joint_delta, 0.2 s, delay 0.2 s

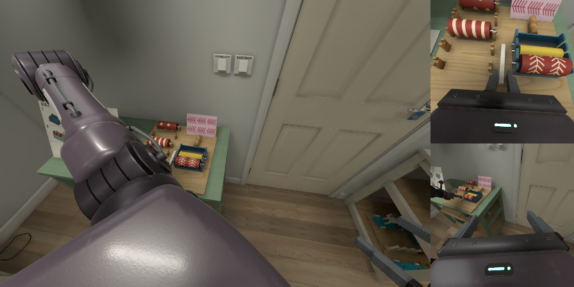R joints 7 55 6 136 -64 11 -110, 406 -94 344, 31 85 -42, 94 -35 -2, 110. L joints 19 107 -120 124 58 -33 -82, 172 539 75, 54 47 -70, 66 -76 0, 19. Torso joints 739. Base. Camera 101 62 688, 42 52 -75, 78 -63 0

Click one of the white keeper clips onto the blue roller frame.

L520464532437434487554500 B500500500
